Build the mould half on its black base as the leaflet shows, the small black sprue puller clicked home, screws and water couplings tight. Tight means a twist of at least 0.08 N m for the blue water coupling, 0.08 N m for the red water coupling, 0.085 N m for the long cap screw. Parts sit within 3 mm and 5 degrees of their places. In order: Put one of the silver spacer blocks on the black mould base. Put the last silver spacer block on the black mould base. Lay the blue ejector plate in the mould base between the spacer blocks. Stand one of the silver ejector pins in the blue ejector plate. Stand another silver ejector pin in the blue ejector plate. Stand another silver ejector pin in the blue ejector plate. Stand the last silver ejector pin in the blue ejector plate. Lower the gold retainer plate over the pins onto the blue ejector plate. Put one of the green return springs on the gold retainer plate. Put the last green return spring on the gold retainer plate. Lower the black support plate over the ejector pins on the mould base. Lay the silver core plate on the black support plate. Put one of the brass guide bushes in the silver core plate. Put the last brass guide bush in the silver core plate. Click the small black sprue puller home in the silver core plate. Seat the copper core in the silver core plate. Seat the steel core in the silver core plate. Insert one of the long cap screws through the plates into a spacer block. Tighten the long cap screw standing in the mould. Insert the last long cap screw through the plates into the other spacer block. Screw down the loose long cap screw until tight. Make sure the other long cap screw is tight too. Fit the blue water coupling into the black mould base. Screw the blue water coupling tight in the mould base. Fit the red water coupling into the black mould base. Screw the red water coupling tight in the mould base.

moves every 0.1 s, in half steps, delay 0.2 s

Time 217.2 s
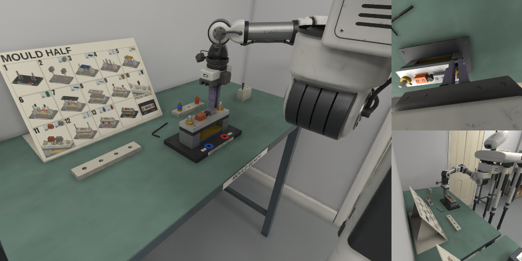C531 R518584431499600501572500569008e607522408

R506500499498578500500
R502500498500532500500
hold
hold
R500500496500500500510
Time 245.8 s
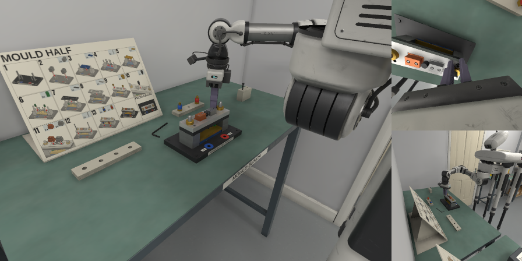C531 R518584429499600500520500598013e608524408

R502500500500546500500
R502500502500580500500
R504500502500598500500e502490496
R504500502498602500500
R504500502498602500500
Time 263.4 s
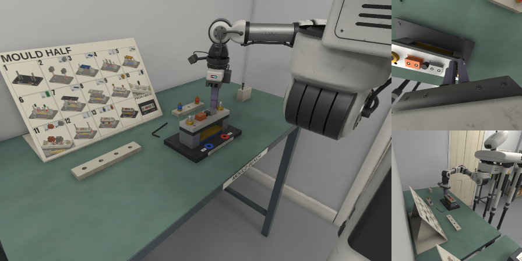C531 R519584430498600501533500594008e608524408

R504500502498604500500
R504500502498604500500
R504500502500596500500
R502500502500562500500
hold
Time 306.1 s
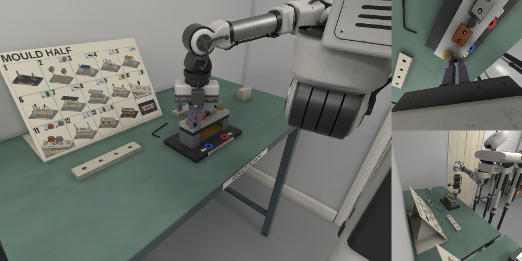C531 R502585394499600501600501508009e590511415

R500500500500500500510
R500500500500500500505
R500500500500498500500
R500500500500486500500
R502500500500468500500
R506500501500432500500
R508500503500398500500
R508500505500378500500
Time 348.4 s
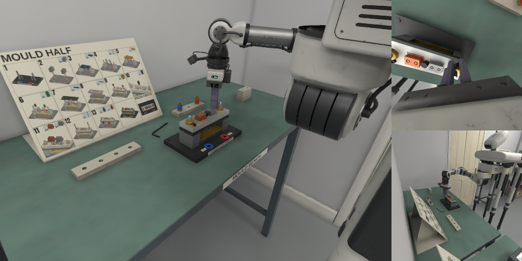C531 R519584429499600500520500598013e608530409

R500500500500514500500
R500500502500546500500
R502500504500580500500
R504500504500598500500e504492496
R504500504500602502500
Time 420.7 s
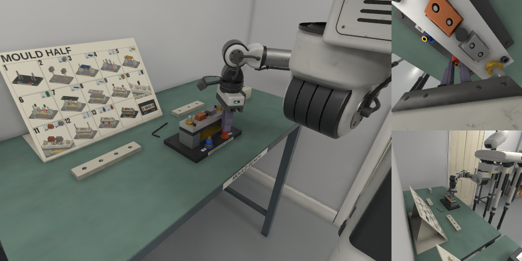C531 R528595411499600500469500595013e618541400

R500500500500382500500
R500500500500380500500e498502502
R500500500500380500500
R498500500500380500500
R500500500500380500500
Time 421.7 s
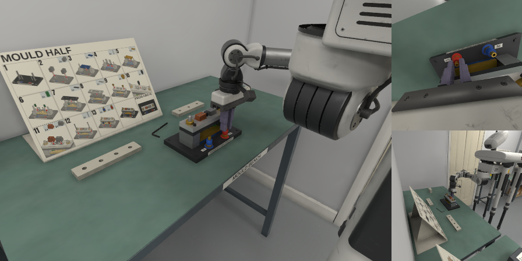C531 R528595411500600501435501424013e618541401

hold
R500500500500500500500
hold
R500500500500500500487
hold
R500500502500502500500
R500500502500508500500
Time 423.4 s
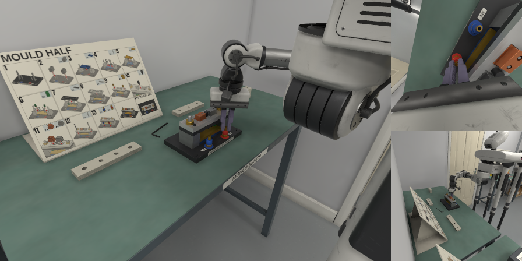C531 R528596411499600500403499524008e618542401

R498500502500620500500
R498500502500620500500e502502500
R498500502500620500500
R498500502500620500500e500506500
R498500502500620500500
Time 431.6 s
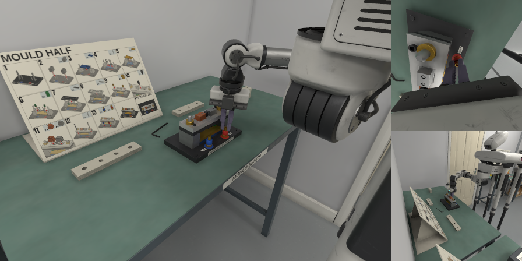C531 R528595412499600502597501474008e618540401

R498498500500502500505
hold
hold
hold
hold
hold
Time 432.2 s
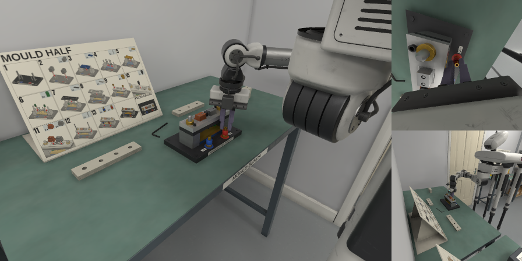C531 R528595412499600502596501473013e618540401

hold
R498500500500480502500
R500500498500456502500
R498500498500432500500
R500500500500416498500
R500500500500408500500
R502500500500406500500e500508498
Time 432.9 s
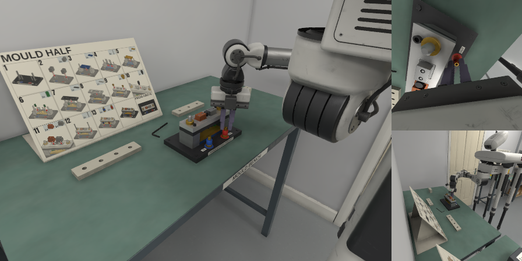C531 R528595411499600501600501507013e618540401

R500500500500406500500
R500500500500404500500
R500502498500404500500
R500500500500412500500e502504500
R500500500500444500500
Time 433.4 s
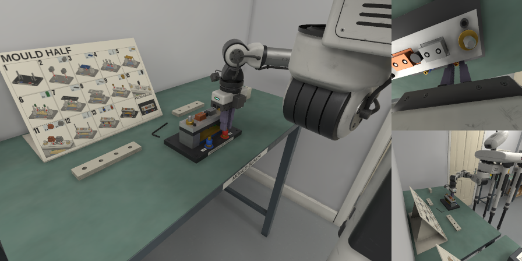C531 R528595412499600501561500579013e619541400

R500498500500478500500
hold
R500500500500500500500
R500502500
R500502500500500500511
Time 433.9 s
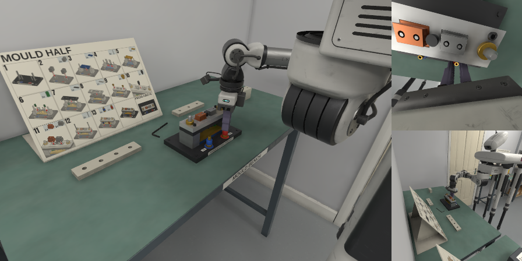C531 R528595411499600501532500595013e619541400

R500500500
hold
R498500502
hold
hold
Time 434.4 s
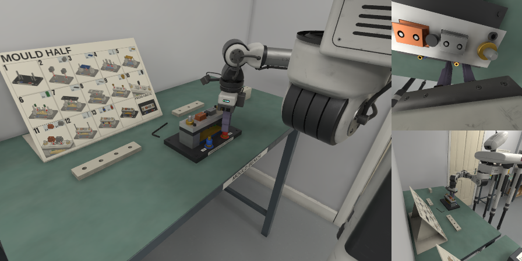C531 R528595411499600501532500595024e619541400

hold
R500504498
R500508498
R500514500
R500516502
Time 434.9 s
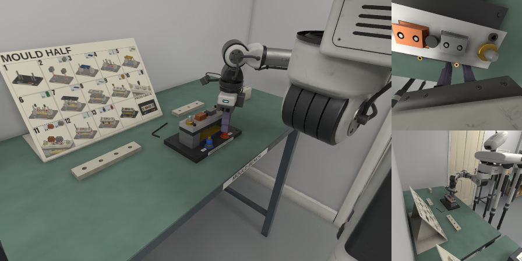C531 R528596411499600501532500595024e618542401

R500514502
R500508500
hold
hold
R500500500500502500476
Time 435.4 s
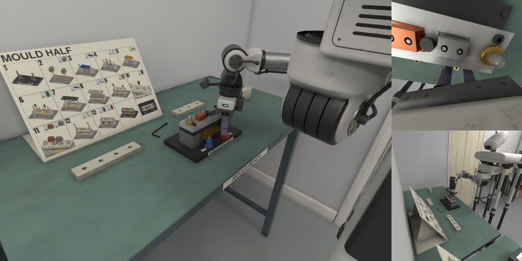C531 R527599412499600501532500595024e618543401

hold
R500500500500504500500
R502500500500510500500
R502500500500524500500
R502500500500536500500
R500500500500548500500
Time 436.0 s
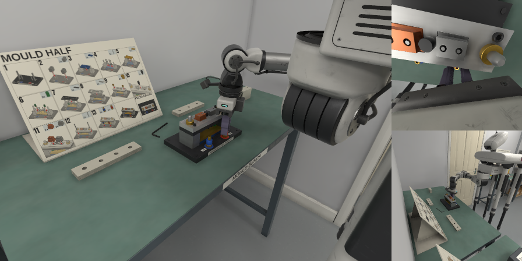C531 R528599411499600501537500593016e618543400

R500500502500554500500
R500500502500556500500
R500500500500556500500
R500500500500556500500e500508500
R500500500500554500500
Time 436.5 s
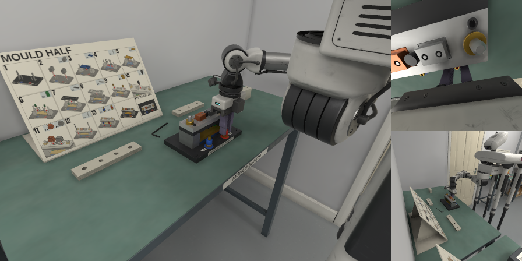C531 R528599411499600501572500569016e619542400

R500500500500536500500
R500500500
hold
hold
R500500500500500500510
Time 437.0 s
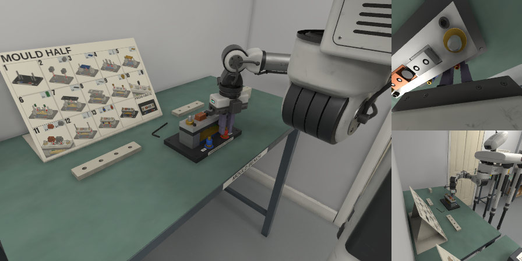C531 R528599411499600501589500545016e619543400

R500500500500500500508
hold
hold
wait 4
R500478500
R500452500
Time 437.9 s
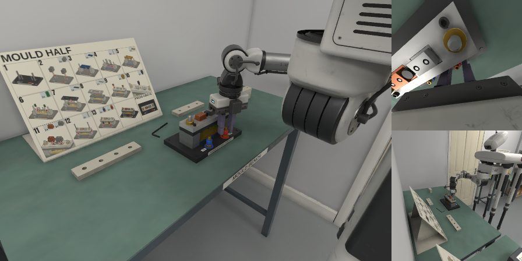C531 R528599411499600501589500545024e618543400

R502424498
R502408498
R503398492
R503402486
R503436488
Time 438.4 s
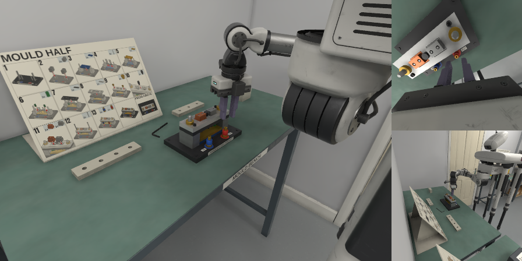C531 R528579411499600502589501545024e618533400

R502474496
hold
hold
R503470490500500500540e503466492
R506442484500500500540e506428479
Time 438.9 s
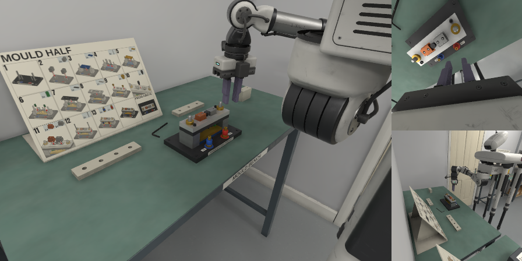C531 R528571409499600501589501545024e618529400

R506442483500500500540e506430477
R503464488498500500540
R500482496498500500540
R502494500500500500540
R502498498500500500540
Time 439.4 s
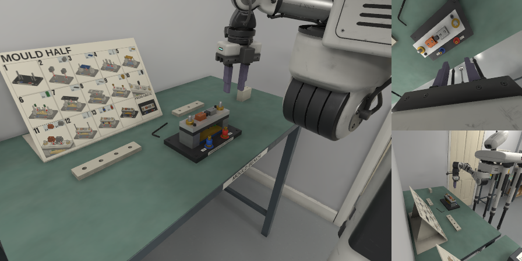C531 R529561406499600501589501545044e619517396

R500500498500500500540
R500500500500500500538
hold
R500500500
hold
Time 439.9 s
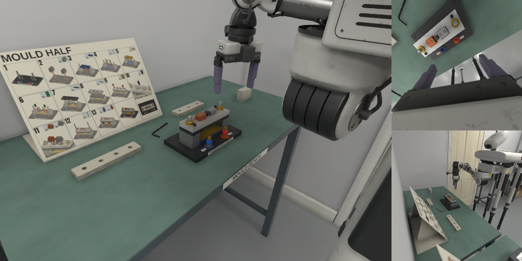C531 R530560406499600501589501545108e619517396

hold
hold
hold
hold
hold
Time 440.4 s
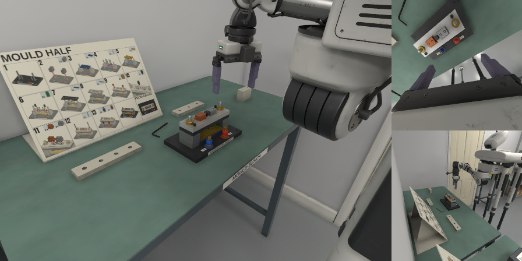C531 R530560406499600501589501545110e619517396

hold
hold
hold
hold
hold
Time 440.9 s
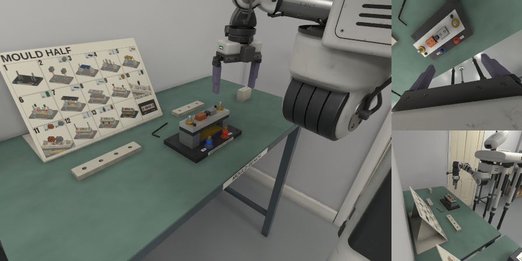C531 R530560406499600501589501545110e619517396

done
